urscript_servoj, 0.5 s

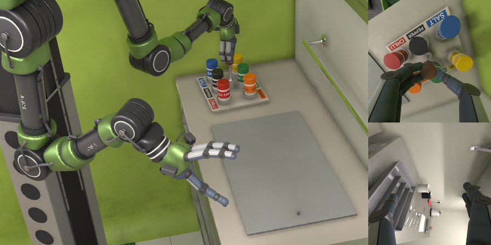R joints 9 -15 142 4 -88 -4, 532 -257 406, 98 -6 -20, 20 -2 98, 126, tips 0 -75 146, 12 74 147, -12 74 147. L joints 66 9 92 -14 -62 -158, 276 705 148, 0 1 -100, 7 100 1, 20, tips 0 19 143, 12 -20 146, -12 -17 146. Torso joints 753. Base. Camera 836 -1209 1246, -31 76 -57, 95 31 -10
servoj([0.1562, -0.2666, 2.4783, 0.0682, -1.5363, -0.0631]) # right
rq_move(0) # right
set_thumb([0.000, -0.075, 0.146]) # right
set_index([0.012, 0.074, 0.147]) # right
set_middle([-0.012, 0.074, 0.147]) # right
servoj([1.1531, 0.1503, 1.6073, -0.2476, -1.0807, -2.7525]) # left
rq_move(214) # left
set_thumb([0.000, 0.019, 0.143]) # left
set_index([0.012, -0.020, 0.146]) # left
set_middle([-0.012, -0.017, 0.146]) # left
set_torso([0.753])
set_base([0.000, 0.000, 0.0000])

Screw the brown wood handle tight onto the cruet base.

servoj([0.1579, -0.2656, 2.4765, 0.0695, -1.5357, -0.0639]) # right
servoj([1.1468, 0.1526, 1.6081, -0.2548, -1.0898, -2.7421]) # left
rq_move(243) # left
set_thumb([0.000, -0.002, 0.133]) # left
set_index([0.012, 0.004, 0.136]) # left
set_middle([-0.012, 0.001, 0.138]) # left
set_base([0.000, 0.000, 0.0001])
